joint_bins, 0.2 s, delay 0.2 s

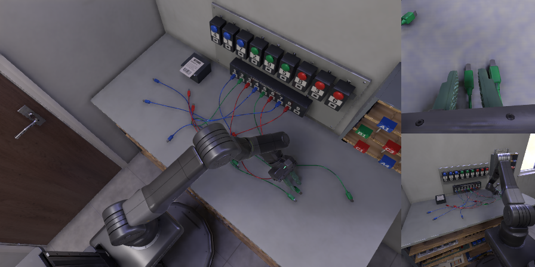R joints 21 66 62 113 -58 116, 606 -364 42, -7 -80 -59, -100 9 0, 26. Torso joints 529. Base. Camera 229 -345 1145, 25 37 -90, 66 -74 -12

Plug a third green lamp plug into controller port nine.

128 131 127 127 129 130 60 128 128 128 128
